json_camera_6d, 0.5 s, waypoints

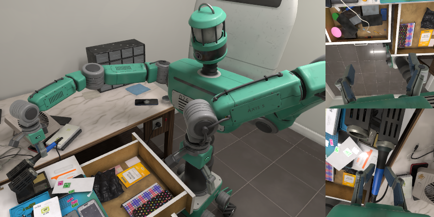R -516 187 947, -1 82 57, -74 -39 55, 26. L 85 205 650, -2 83 56, -73 -40 56, 116. Base. Camera 824, 2 -83 -55
{"right": {"position": [-0.516, 0.187, 0.947], "rotation": [-0.675, 0.415, -0.610, -0.738, -0.394, 0.548], "gripper": 0.026}, "left": {"position": [0.085, 0.205, 0.650], "rotation": [-0.688, 0.390, -0.612, -0.725, -0.396, 0.563], "gripper": 0.116}, "base": [0.000, 0.000, 0.000]}

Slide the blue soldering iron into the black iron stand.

{"right": {"position": [-0.517, 0.180, 0.943], "rotation": [-0.675, 0.415, -0.610, -0.738, -0.394, 0.549], "gripper": 0.103}, "left": {"position": [0.085, 0.204, 0.651], "rotation": [-0.688, 0.390, -0.612, -0.725, -0.396, 0.563], "gripper": 0.116}, "base": [0.000, 0.000, 0.000]}
